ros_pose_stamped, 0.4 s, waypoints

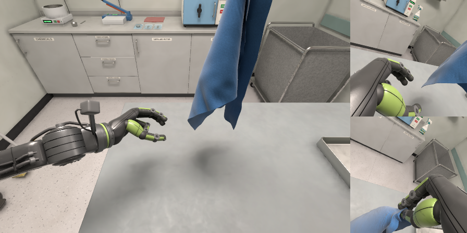R 476 -128 1370, 1 1 -100, 95 -31 0, 0, tips 15 38 125, 26 47 125, 7 49 127, -10 43 56, -22 42 51. L 428 39 1009, 5 -90 -43, -100 -5 -1, 45, tips 15 -17 124, 24 -77 125, 7 -77 125, -10 -40 66, -22 -40 59. Base. Head 0 42. Camera 106 1 1345, 74 0 -67, 0 -100 0
right_pose: {position: {x: 0.4764, y: -0.1277, z: 1.3699}, orientation: {x: -0.809, y: -0.588, z: -0.006, w: 0.001}}
right_gripper: {position: 0.0000}
right_thumb: {thumb_x: 0.0146, thumb_y: 0.0380, thumb_z: 0.1249}
right_index: {index_x: 0.0263, index_y: 0.0472, index_z: 0.1247}
right_middle: {middle_x: 0.0074, middle_y: 0.0492, middle_z: 0.1266}
right_ring: {ring_x: -0.0100, ring_y: 0.0429, ring_z: 0.0558}
right_little: {little_x: -0.0219, little_y: 0.0418, little_z: 0.0507}
left_pose: {position: {x: 0.4284, y: 0.0391, z: 1.0085}, orientation: {x: 0.610, y: -0.587, z: 0.389, w: 0.364}}
left_gripper: {position: 0.0455}
left_thumb: {thumb_x: 0.0152, thumb_y: -0.0166, thumb_z: 0.1242}
left_index: {index_x: 0.0242, index_y: -0.0772, index_z: 0.1253}
left_middle: {middle_x: 0.0065, middle_y: -0.0769, middle_z: 0.1253}
left_ring: {ring_x: -0.0099, ring_y: -0.0400, ring_z: 0.0658}
left_little: {little_x: -0.0218, little_y: -0.0395, little_z: 0.0593}
base: {forward: 0.0000, left: 0.0000, turn_left: 0.000}
head: {pan: 0.000, tilt: 0.734}

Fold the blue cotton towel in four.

right_pose: {position: {x: 0.4817, y: -0.1486, z: 1.3658}, orientation: {x: -0.873, y: -0.488, z: -0.005, w: 0.002}}
right_gripper: {position: 0.0004}
right_thumb: {thumb_x: 0.0190, thumb_y: 0.0684, thumb_z: 0.1105}
right_index: {index_x: 0.0200, index_y: 0.0355, index_z: 0.1198}
right_middle: {middle_x: 0.0038, middle_y: 0.0330, middle_z: 0.1172}
right_ring: {ring_x: -0.0101, ring_y: 0.0431, ring_z: 0.0557}
right_little: {little_x: -0.0215, little_y: 0.0418, little_z: 0.0507}
left_pose: {position: {x: 0.4224, y: 0.0118, z: 1.0083}, orientation: {x: 0.629, y: -0.557, z: 0.411, w: 0.354}}
left_gripper: {position: 0.0454}
left_thumb: {thumb_x: 0.0154, thumb_y: -0.0163, thumb_z: 0.1245}
left_index: {index_x: 0.0241, index_y: -0.0772, index_z: 0.1253}
left_middle: {middle_x: 0.0068, middle_y: -0.0770, middle_z: 0.1253}
left_ring: {ring_x: -0.0100, ring_y: -0.0399, ring_z: 0.0658}
left_little: {little_x: -0.0216, little_y: -0.0396, little_z: 0.0593}
base: {forward: 0.0000, left: -0.0002, turn_left: 0.000}
